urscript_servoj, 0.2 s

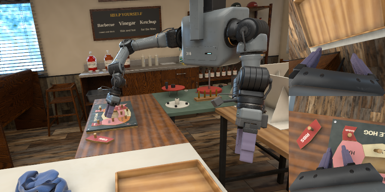R joints 82 62 -109 109 -49 -30 -46, 505 -332 87, 42 -4 -91, -9 -100 0, 31. L joints 5 6 26 121 17 -108 87, 434 468 172, 34 13 -93, -73 -59 -35, 94. Torso joints 457. Base. Camera 911 740 487, -51 -82 -26, -83 55 -7
servoj([1.4381, 1.0762, -1.9002, 1.9008, -0.8561, -0.5221, -0.7978]) # right
rq_move(170) # right
servoj([0.0936, 0.1058, 0.4559, 2.1082, 0.2904, -1.8769, 1.5112]) # left
rq_move(0) # left
set_torso([0.457])
set_base([0.000, 0.000, 0.0000])

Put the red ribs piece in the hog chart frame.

servoj([1.4478, 0.9670, -1.8916, 1.7846, -0.8270, -0.4426, -0.8975]) # right
servoj([0.0954, 0.1066, 0.4564, 2.1099, 0.2903, -1.8808, 1.5110]) # left
set_torso([0.456])
set_base([0.000, 0.000, 0.0002])
